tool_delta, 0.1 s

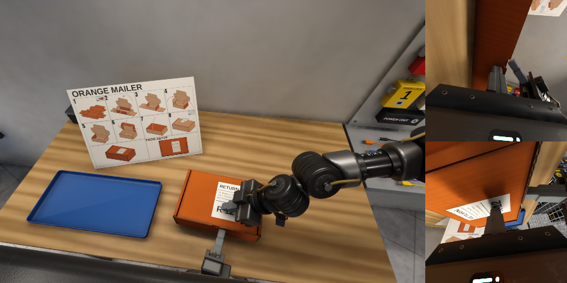R 41 603 215, -60 78 15, -23 1 -97, 0. L 25 635 146, 27 24 93, 5 -97 24, 0. Base. Head 7 53. Camera 697, 0 79 61, 100 0 0

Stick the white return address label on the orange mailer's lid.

R502520503498501500500 L500500502500499500501 B500500500
